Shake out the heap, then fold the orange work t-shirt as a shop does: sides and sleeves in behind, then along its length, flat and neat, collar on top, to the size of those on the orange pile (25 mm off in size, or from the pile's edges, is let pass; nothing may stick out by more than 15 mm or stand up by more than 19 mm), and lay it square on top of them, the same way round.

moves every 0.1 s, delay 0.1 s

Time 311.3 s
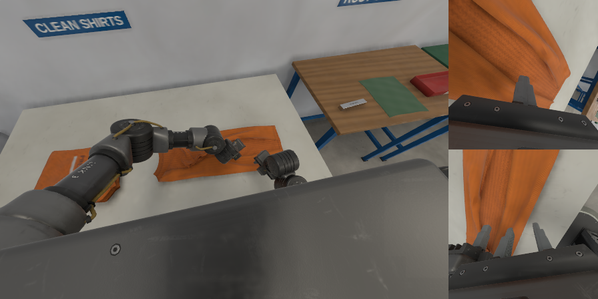C562 R540667319488594533563533430039e592638241 L517677345527584547574451546000e439595312 E488562

B514499417
B515499415
L501499499 B516499413
B516499412
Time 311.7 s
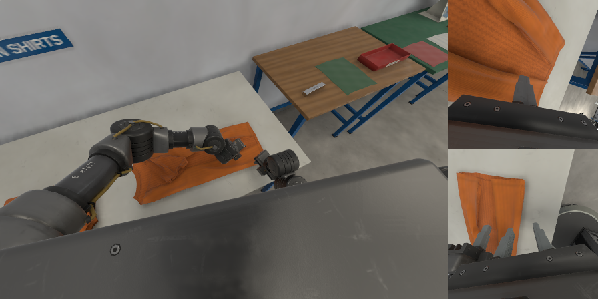C562 R540667319488594533563533430039e592638241 L517677345527584548574451546000e439595312 E488562

B515499413
L500500500 B515499415
B514499418
B514499422
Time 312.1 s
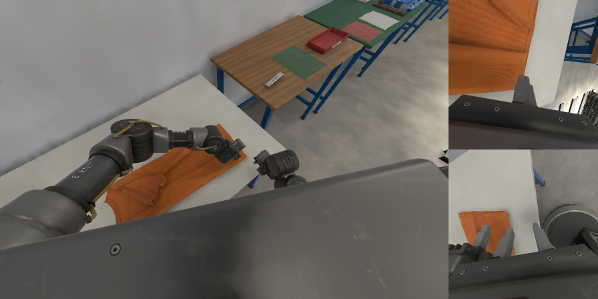C562 R540667318488594533563533430039e592638241 L517677345527584547574451546000e439595312 E488562

B513499426
B512499431
B511499437
B510499444
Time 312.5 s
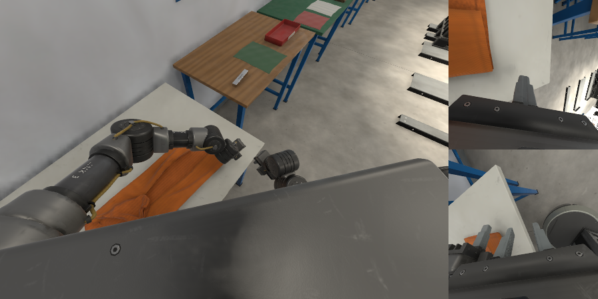C562 R540667318488594533563533430039e592638242 L517677345527584547574451546000e439595311 E488562

B509499452
L499500500 B507499460
R499500500 B506499468
B504499477
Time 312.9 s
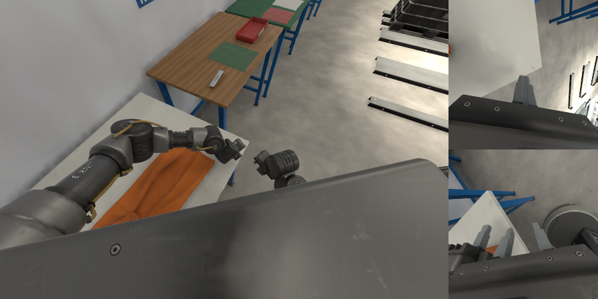C562 R540667318488594533563533430039e592638242 L517677345527584547574451546000e437595310 E488562

R499499500 L499499500 B503499485
R499499500 L498499500
hold
hold
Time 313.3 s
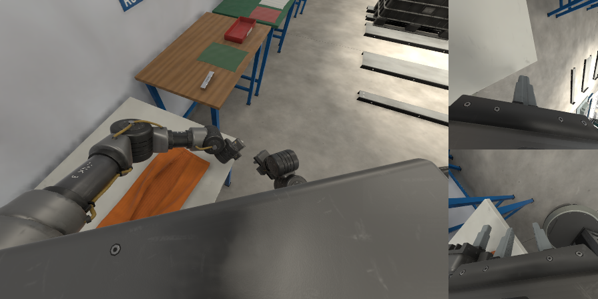C562 R539667319488594533563533430039e592638244 L516677345527584547574451546000e436595309 E488562

hold
hold
L499500500 B500500500
L493499501499499501500
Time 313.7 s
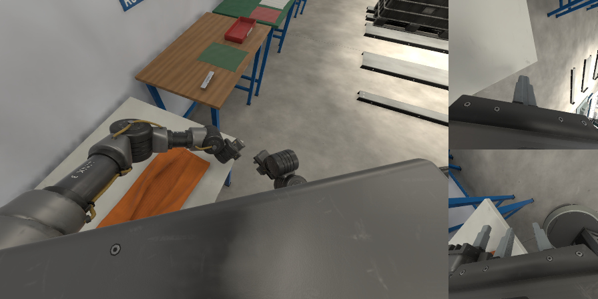C562 R539667319488594533563533430039e592638244 L516677345527584547574451546000e436595309 E488562

L485497502497498502510
L475495504495497503508
L467494506494496504511
L459495508493495505500
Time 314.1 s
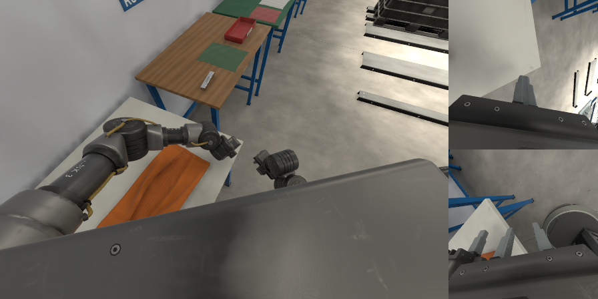C562 R539667319488594533563533430039e592638244 L507675347522587543574456551000e431594310 E488562

L454495508492494506516
L451496508491493506500
L451497508491493506505e482486504
L451498508491493506500
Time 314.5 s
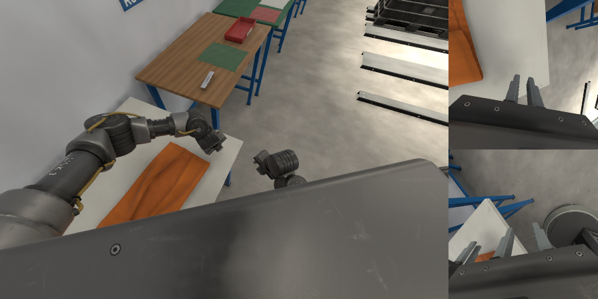C562 R539667319488594533563533430039e592638244 L487673350511593534572469562021e422589311 E488562

L452499508491494506504
L452501508490494504500
L452502508490493502504
L452504508490492501500
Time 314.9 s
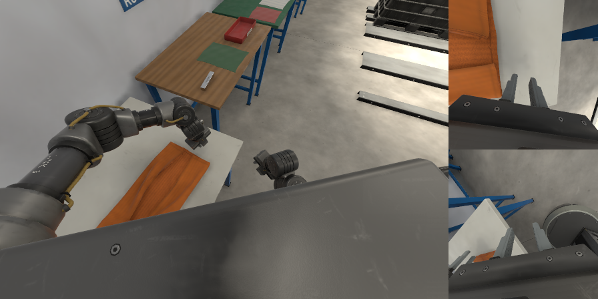C562 R539667319488594533563533430039e592638243 L467674353503598522567482572029e414585312 E488562

L454505507490493500504
L454506508490493500500
L454508508491493500503
L459509507492493500500
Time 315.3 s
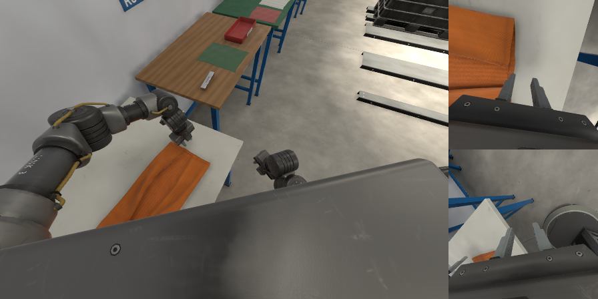C562 R540667319488594533563533430039e592638244 L449677357501600508559492580036e409584311 E488562

L464509505492494500500
L473507504494496500500
L481504503496497500500
L490502502
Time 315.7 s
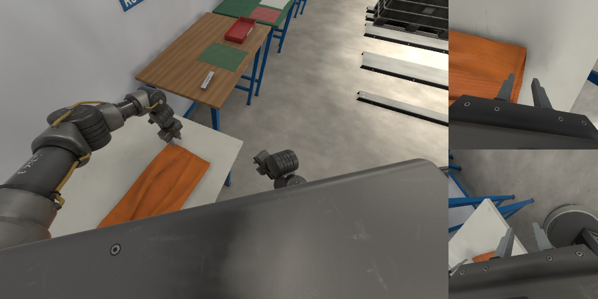C562 R540667319488594533563533430039e592638243 L437680358502600499553500585036e410584311 E488562

hold
hold
hold
R499500500
R495499503501499500500
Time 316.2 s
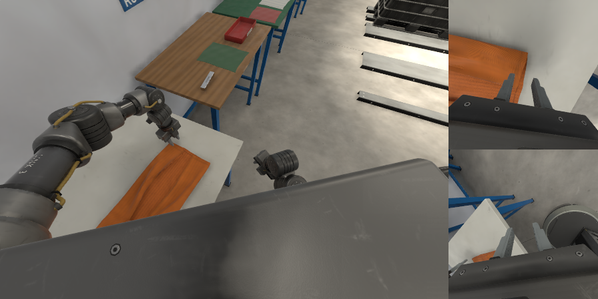C562 R539667319488594533563533430039e592638244 L436680359501600499553500585036e410584311 E488562

R487498508503497501500
R477496514506494501500
R466493519508492502500
R455490524510489503500
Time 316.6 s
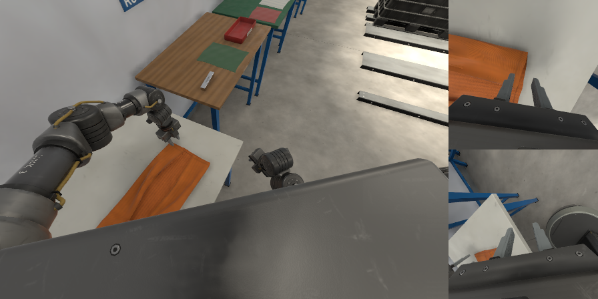C562 R531666324484591538568538437039e590639250 L436680359501600499553500585036e410584311 E488562

R443486526512486504500
R433482525514483505500
R425478522516481506500
R416475516517477507500e474500543
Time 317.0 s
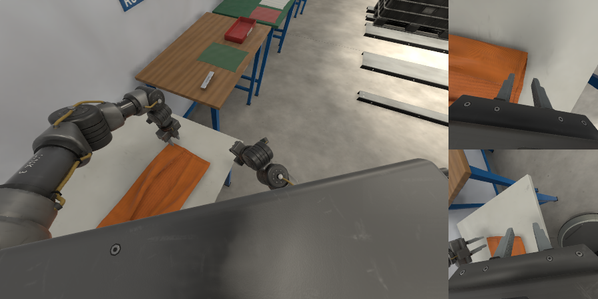C562 R505659334469581549576552462039e582640266 L436680359501600499553500585036e410584311 E488562

R411473508517474507500e471497545
R409473496516471507500e468494544
R410476486516469506500e470488550
R415482475514466504500e470482552
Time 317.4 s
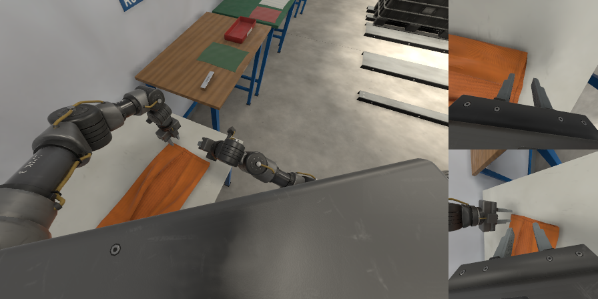C562 R469648335443566550578563506039e571637287 L436679359501600499553500585036e410583311 E488562

R426490467512465501500e471476554
R441501462510465497500e472471554
R458512462508465493500e474466552
R475522466506466488500e475461551
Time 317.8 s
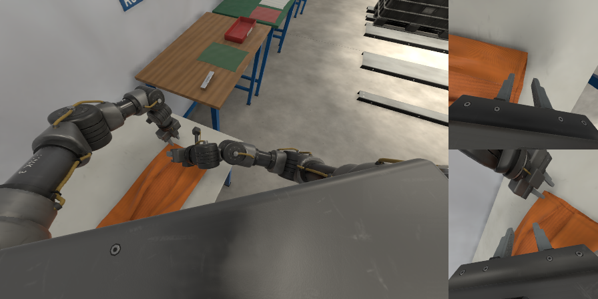C562 R444648321426562528566555551039e559626308 L436679359501600499553500585036e410583311 E488562

R493530474504470484500e476457548
R510535484503474480500e477456544
R524535497503478477500e479455538
R535533509503482475500e480454534
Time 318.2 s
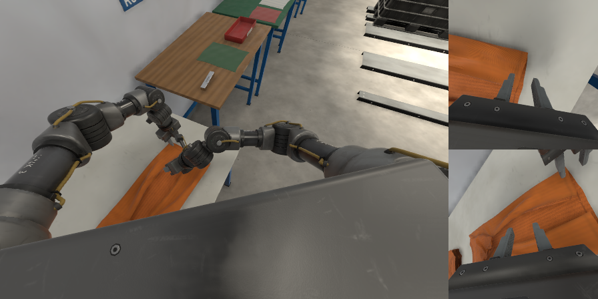C562 R445661314438579506554536576039e550609326 L436679359501600499553500585036e410583311 E488562

R543528520503487475500e482455529
R546522526503492475500e484458524
R545514530503495477500e486462519
R542507530503497479500e488466515
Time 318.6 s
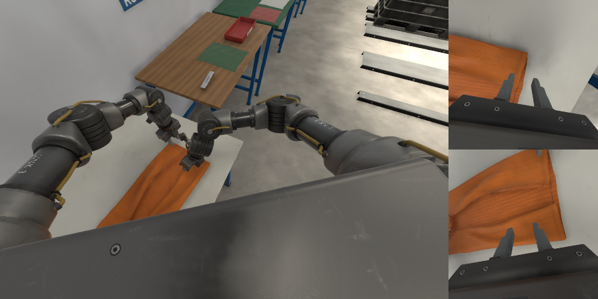C562 R463670323467594503551515585039e545592336 L436679359501600499553500585036e410583311 E488562

R538503528503499482500e490472511
R530500523503500486500e492478508
R521499517502501490500e494485505
R512498510e496491503
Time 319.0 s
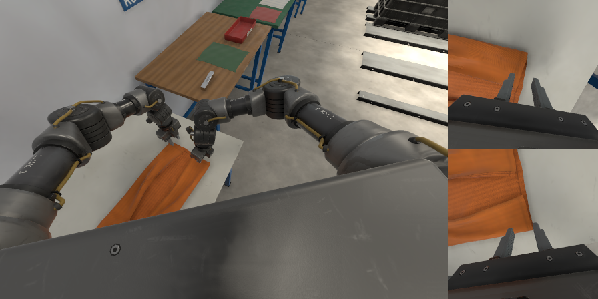C562 R475671333486599507553502585039e542583339 L436679359501600499553500585036e410583311 E488562

R505499503501500498500
hold
R500500499
hold
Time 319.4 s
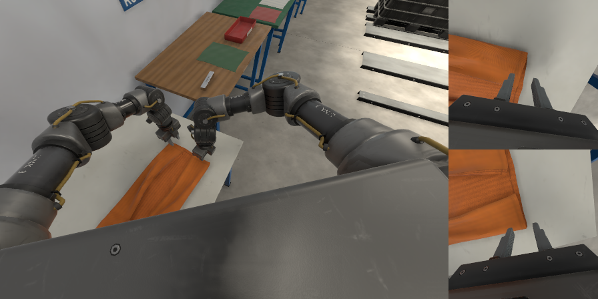C562 R477671334488599508553500585039e541582340 L436679359501600499553500585036e410583311 E488562

hold
R498503501 L500500499
R496506502499500499500 L500501498500499500500
R495510502499499499500 L499502498
R493513503499499499497 L498503497500499500500
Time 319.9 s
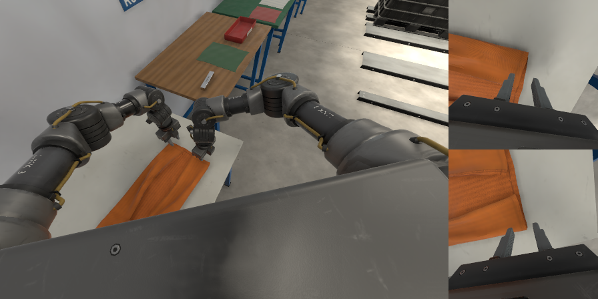C562 R475673335489599506552500585039e539583339 L436680358501600499552500585036e410584311 E488562

R493517503500499498500 L498505497500499500500
R494520503500498498500 L499508498500498500500
R496521501499498499500 L499510499
R498520501 L500511499500499500500
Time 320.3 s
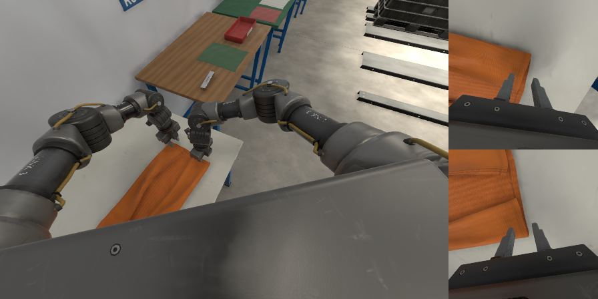C562 R473681336491599505550500587036e535587336 L435683357501600499550500586036e410586310 E488562

R499519501500500500500 L501512500
R500517500 L501513500
R500512500 L500511500
R500508500 L499508500
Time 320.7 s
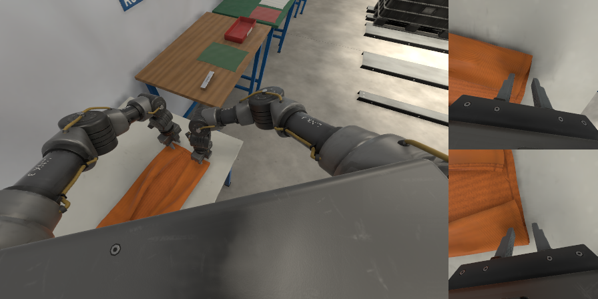C562 R473688336491599505550500587036e533590333 L435688357502600499550500587036e413588310 E488562

R500504500
hold
R500500500
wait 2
L500501500
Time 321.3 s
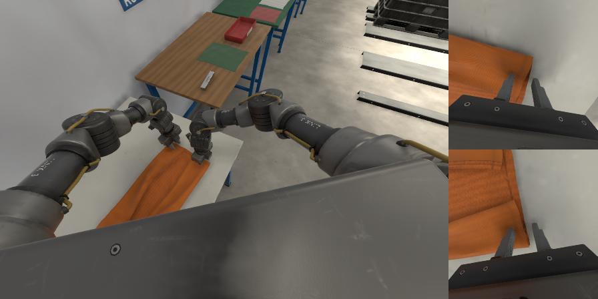C562 R473689336491599505550500587036e533591333 L435689357501600499550500587036e414589310 E488562

R500501500
R500502500 L501502499
R500502499 L501503499
R500502499 L500504499
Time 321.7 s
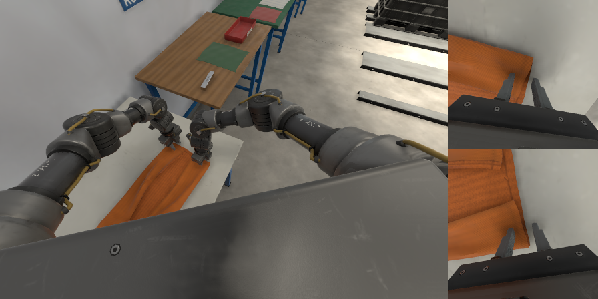C562 R473689336491599505550500587036e533591333 L435690357501600499550500587036e414589310 E488562

R500503500 L500503500
R500504500 L500503500
R499503500 L500504500
R499503500 L500504500
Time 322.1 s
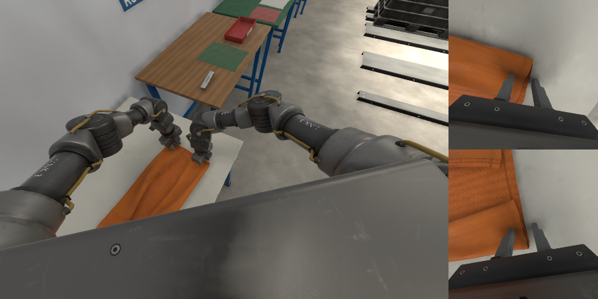C562 R472691336491599505550500587036e532592332 L435691357501600499550500587036e415590310 E488562

R500500500 L500500500
hold
hold
hold
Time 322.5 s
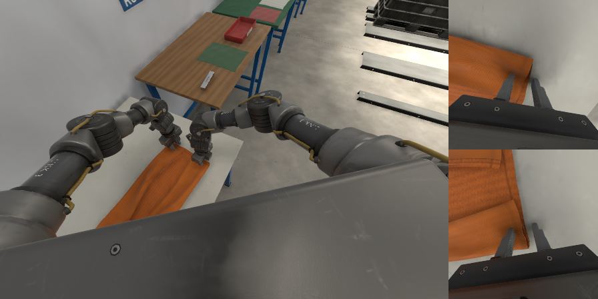C562 R473690336491599505550500587036e533592332 L435691357501600499550500587036e415590310 E488562

hold
hold
R500501500500500500493 L500501500500499500493
hold
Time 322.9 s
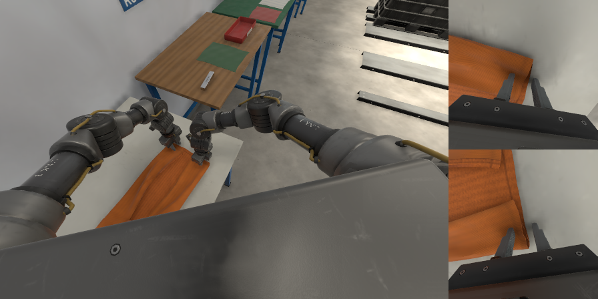C562 R472690336491599505550500587033e533592332 L435691357501600499550500587036e415590310 E488562

hold
hold
R500502501
L500502501
R500502500500500500492 L500502501501500499492
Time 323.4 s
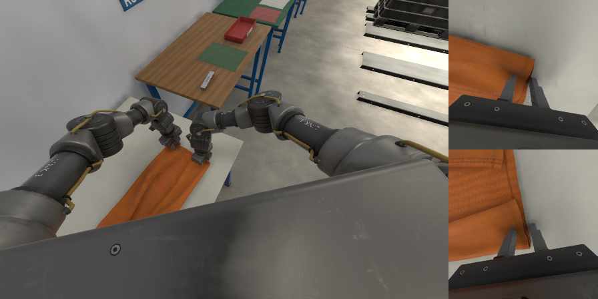C562 R472691336491599505550500587030e532592332 L435691357501600499549500587029e415590310 E488562

L500502500
L500503500500500500500
hold
R500502501501500500492 L500503500500501500492
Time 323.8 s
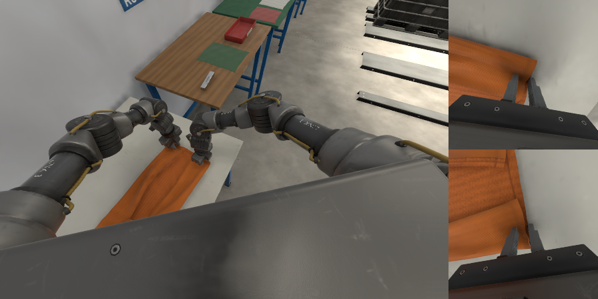C562 R472691336491599505550501587022e533592333 L435691358501600499549500587022e415590310 E488562

hold
hold
R500503501
R500503501500500499494 L500503501500500500494
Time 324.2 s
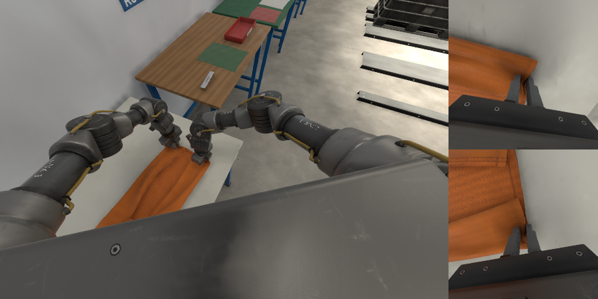C562 R472691336491599505550500587014e532592333 L435691358502600499550500587014e415590310 E488562

hold
R500502501500500500495
L500503500
R501503502
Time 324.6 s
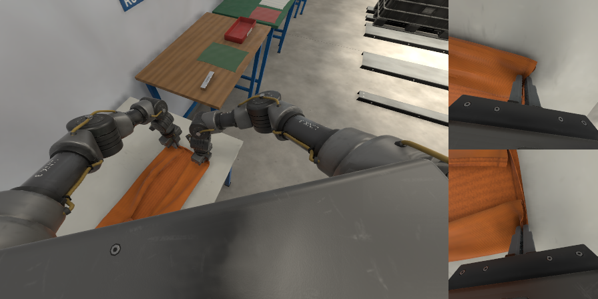C562 R472691336491599505550500587003e532592332 L435691358501600500550500587008e415590310 E488562

hold
L500503500500500500495
hold
hold
hold
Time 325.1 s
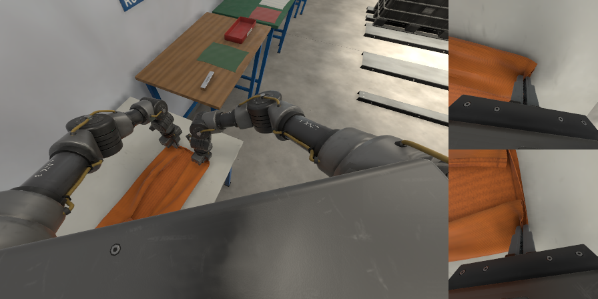C562 R472691336491599505550500587003e532592333 L435691358501600500550500587003e415590310 E488562

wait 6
R501500501 L500500500
R501496501 L500497500
R500491502 L500492501
R500486501 L500486501
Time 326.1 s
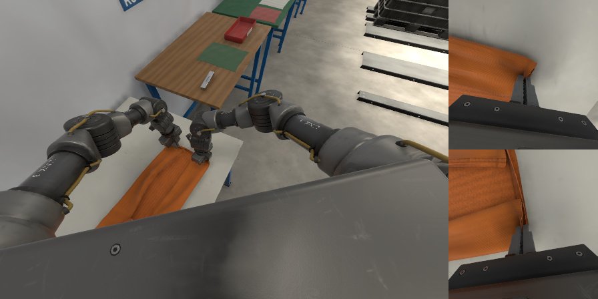C562 R472689336491599505550500587003e533591333 L435689357501600500550500587003e413589309 E488562

R501482501 L500481501
R501481500500499499500 L500480500499500499500
R501481501 L500481501
R500484501 L500484500
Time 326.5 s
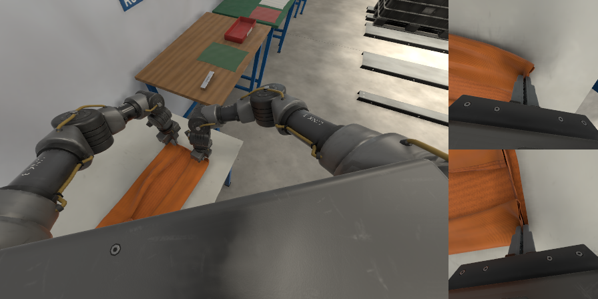C562 R473681337491599505549500587003e534587335 L435681358502600499550500587003e409585310 E488562

R501488501 L500488501
R501491501 L500491500
R500495500
L500498500
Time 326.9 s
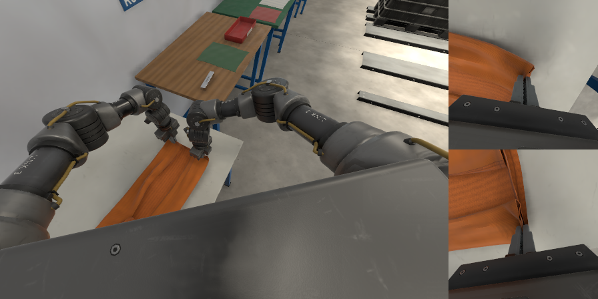C562 R473677337492600505549500587003e534584337 L435678358502600499550500587003e407583311 E488562

hold
hold
hold
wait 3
R500504500e501505500 L500505500e501504500
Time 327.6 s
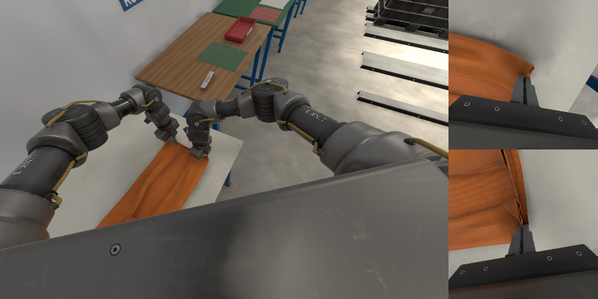C562 R473677337492600505549500587003e534585336 L435677358502600499550500587003e408583311 E488562

R500512500e501512500 L500513500e501512500
R501520500e501519500 L500520500e501519500
R500521500e501521501 L500521500e500521500
R500516500e501517501 L500516500e499517500
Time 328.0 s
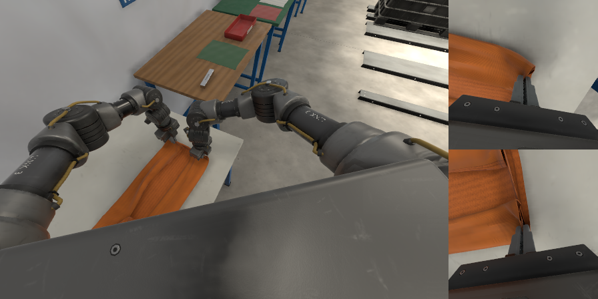C562 R473678337492600505549500587003e534585336 L435678358502600499550500587003e408583311 E488562

R500508500 L500508500e499510500
hold
hold
hold
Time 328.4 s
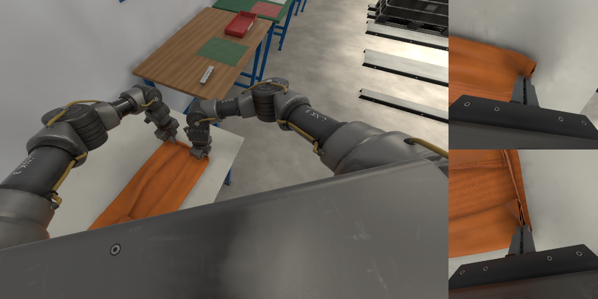C562 R473677337492600505549500587003e534585337 L435677358502600499550500587003e408583311 E488562

hold
hold
R500501500498500501500 L500501499499500502500
R500500499496500503500 L500501499497500504500
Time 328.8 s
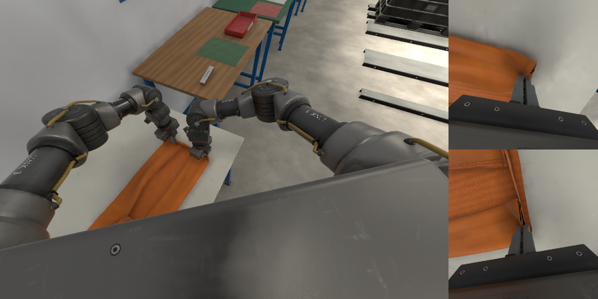C562 R473678337491600504549501587003e535585337 L435678358502600498550501587003e409583311 E488562

R500501500494500505500 L501501500495500507500
R501502500492500505510 L501501501494500509510
R502503502492501505505 L502503501494500509505
R502503503494500504516 L501503503496500507514
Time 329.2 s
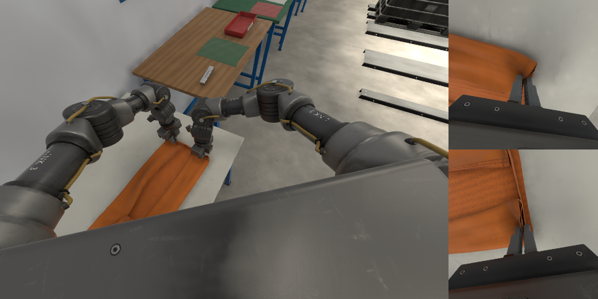C562 R473678337485599495549512586013e539586337 L435679358491599491549512586013e423582314 E488562

R502504505 L502503504498500504500
R502504505499500501524 L502503505499500502527
R503503505 L503504505e535503499
R504502505500500500505 L504502506500500500509e527502498
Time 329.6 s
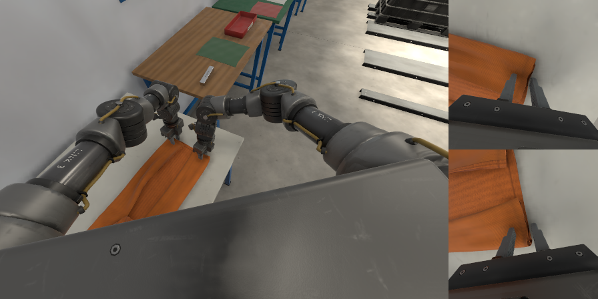C562 R474680339483598492549516586033e541587338 L437680360488599488549516586033e439584315 E488562

R504501504 L503500506e517502498
R502500503 L502499505e512502498
Le506502499
hold
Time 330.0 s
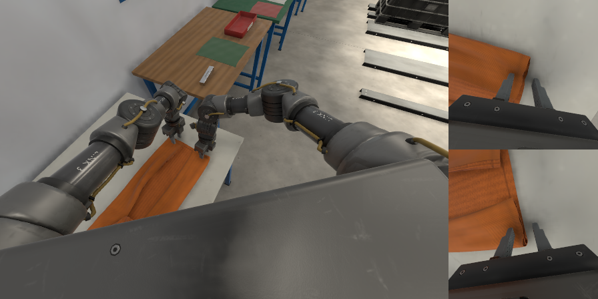C562 R475680340483598492549516586038e541587338 L437680362488599488549516586038e444584314 E488562

R500500500
hold
hold
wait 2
L500500499e495498501
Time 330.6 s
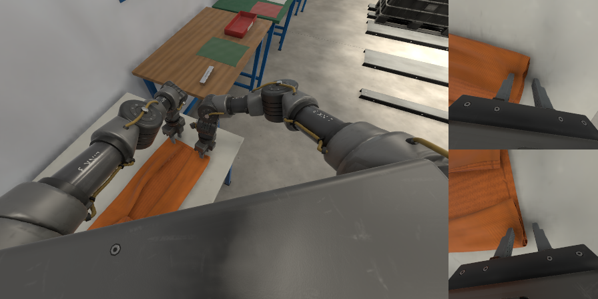C562 R475680340483598492549516586038e542587338 L437680362488599488549516586038e444584314 E488562

R499501500 L500500498
R499501499 L499500498
R499502499 L498501498501501500500
R499502499 L499502498
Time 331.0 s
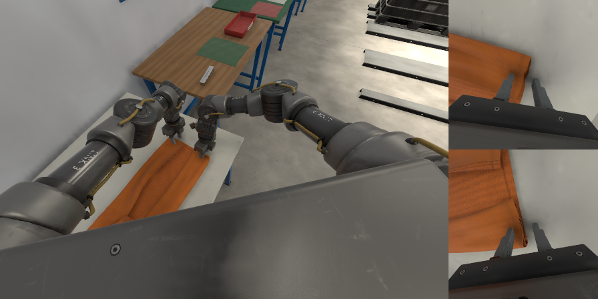C562 R475680340483598492549516586038e541587338 L437680361488599489549516586038e440583315 E488562

R499503499 L499502499
R499503499 L501504499
R501504500 L500503500
R500503500 L501503500
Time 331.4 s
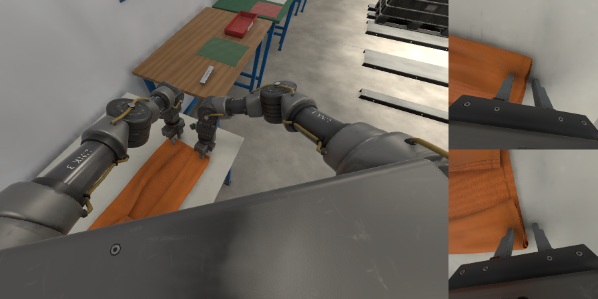C562 R474681340483598492549515586038e541587337 L437681361488599489549515586038e440584315 E488562

R500500500 L500499500
hold
R500500500
hold
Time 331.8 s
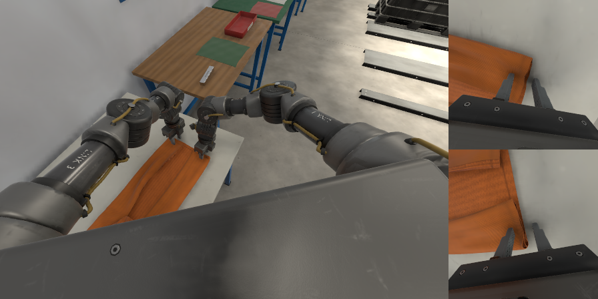C562 R475681340483598492549515586038e541587337 L437681361488599489549515586038e439583315 E488562

hold
hold
R500500500500500500494 L500500500500500500494
hold
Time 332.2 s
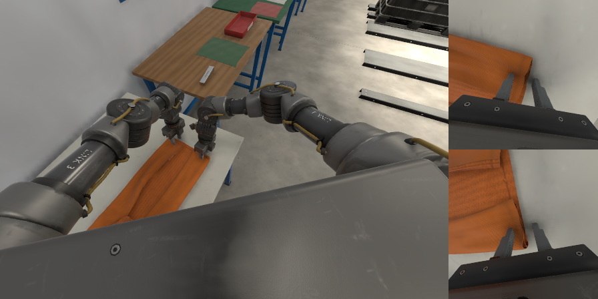C562 R474681340483598492549515586038e541587337 L437681361488599489549515586034e439584315 E488562

hold
L500501500
R500500500500500500493 L500501500500500500493
L500501500
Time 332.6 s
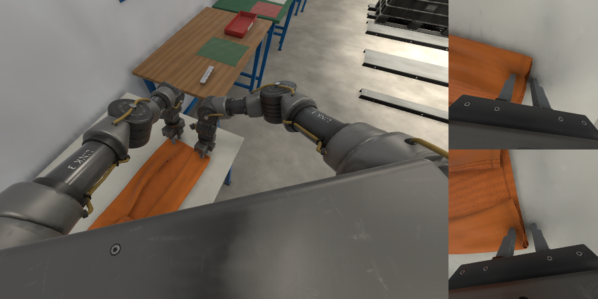C562 R474681340483598492549515586025e541587337 L437682361488599489550515586025e440584315 E488562

L499501500
R500502499 L499503499
R500502499500500500494 L499504499500500500494
hold
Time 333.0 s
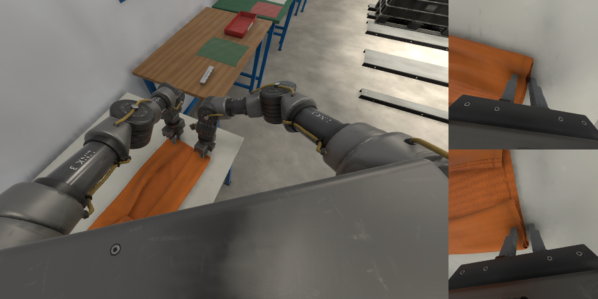C562 R474682340483598492549515586019e541588337 L437682361488599490550515586019e440584315 E488562

R499502500
hold
R499502501499500500494 L499504499500500501493
hold
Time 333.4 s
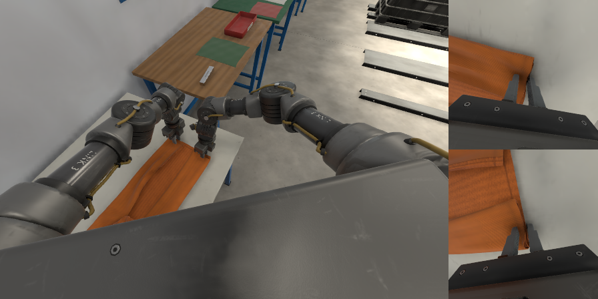C562 R474682340483598492549516586014e540588337 L437682361488599490550515586014e441585315 E488562

R500502501500500500497
R500503501
hold
L500504500
